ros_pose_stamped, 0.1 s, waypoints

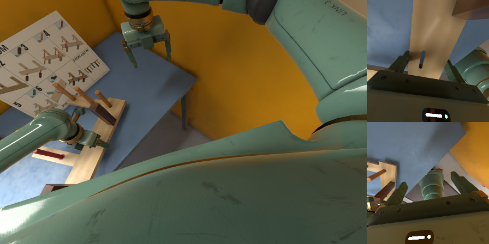R 513 -44 267, -1 -1 -100, 1 -100 1, 110. L 352 278 60, -3 1 -100, -49 -87 1, 85. Base. Camera 112 -36 629, 36 -11 -93, -30 -95 -1
right_pose: {position: {x: 0.5128, y: -0.0439, z: 0.2674}, orientation: {x: 1.000, y: 0.005, z: -0.005, w: 0.003}}
right_gripper: {position: 0.1100}
left_pose: {position: {x: 0.3521, y: 0.2775, z: 0.0604}, orientation: {x: -0.967, y: 0.255, z: 0.017, w: 0.001}}
left_gripper: {position: 0.0847}
base: {forward: 0.0000, left: 0.0000, turn_left: 0.000}

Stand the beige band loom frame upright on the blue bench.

right_pose: {position: {x: 0.5126, y: -0.0445, z: 0.2675}, orientation: {x: 1.000, y: 0.004, z: -0.009, w: -0.001}}
left_pose: {position: {x: 0.3598, y: 0.2663, z: 0.0709}, orientation: {x: -0.977, y: 0.212, z: 0.005, w: 0.003}}
left_gripper: {position: 0.0747}
base: {forward: 0.0000, left: 0.0006, turn_left: -0.001}
